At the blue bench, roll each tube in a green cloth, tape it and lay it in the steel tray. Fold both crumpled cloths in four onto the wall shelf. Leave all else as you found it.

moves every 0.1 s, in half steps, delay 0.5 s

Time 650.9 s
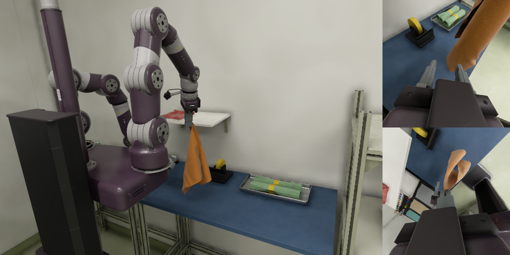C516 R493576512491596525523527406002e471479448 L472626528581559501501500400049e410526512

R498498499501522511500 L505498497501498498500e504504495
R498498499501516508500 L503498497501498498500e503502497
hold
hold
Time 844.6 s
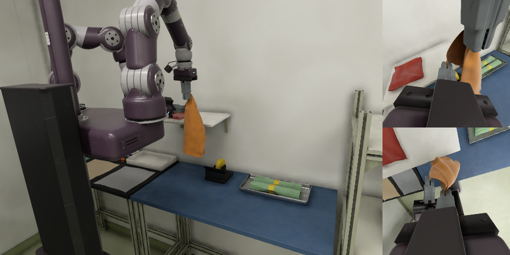C516 R492550528500600506580504440002e475453469 L488564543577525559547541422002e425483501

hold
hold
hold
R498498499500502500514
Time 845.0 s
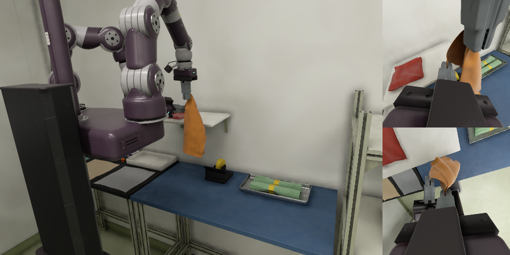C516 R492550528500600506580504440002e475453469 L488564543577525559547541422002e425483501

hold
hold
R497500497
R497500497500500500514
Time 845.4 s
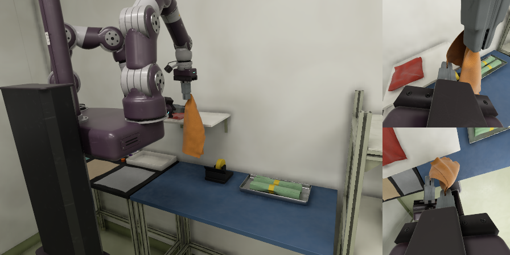C516 R492550528500600506580504440002e475453469 L488564543577525559547541422002e425483501

hold
R504498495501498498500 L494498498502500501500
R517498488501496498500 L481496498502502507500
R533498481503494497500 L464494500502506514500
